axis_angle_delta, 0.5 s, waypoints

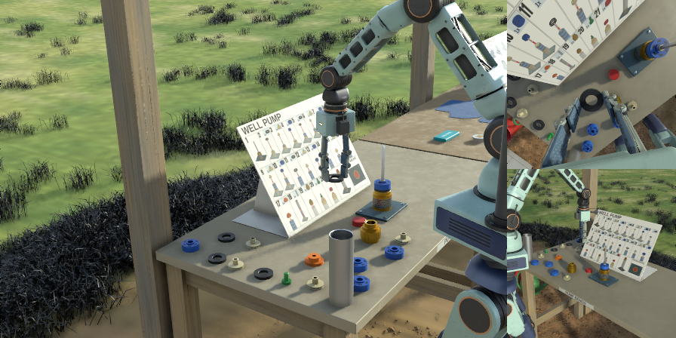R 501 146 995, 1 1 -100, -12 -99 -1, 50. Base. Camera -872 1195 1656, 81 -46 -35, -51 -86 -4

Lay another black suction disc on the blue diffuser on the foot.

position: 3.7 -19.0 6.0; rotation: -0.12 0.22 -0.97 1.7; gripper: 4.1
base: 0.0 0.0 0.0
